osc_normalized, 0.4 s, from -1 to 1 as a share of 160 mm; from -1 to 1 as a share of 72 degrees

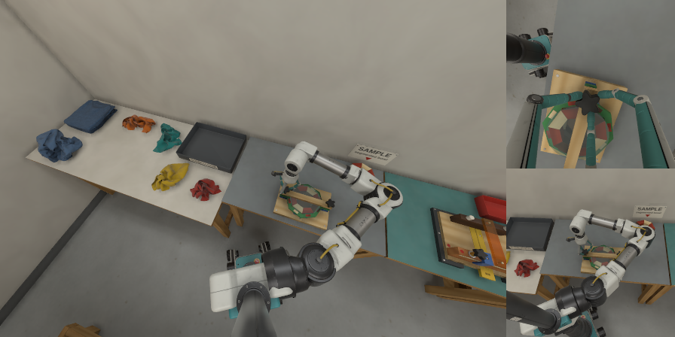R 403 -270 130, 0 0 -100, 71 -71 0, 33, tips 0 -23 198, 20 11 199, -19 12 199. Base. Camera 53 -23 1044, 49 -9 -87, -19 -98 0

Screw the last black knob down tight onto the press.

[-0.012, -0.026, -0.004, 0.001, 0.001, -0.689, 0.79, 0.000, -0.018, 0.003, 0.019, 0.016, 0.002, -0.019, 0.008, 0.007, 0.000, 0.000, 0.000]
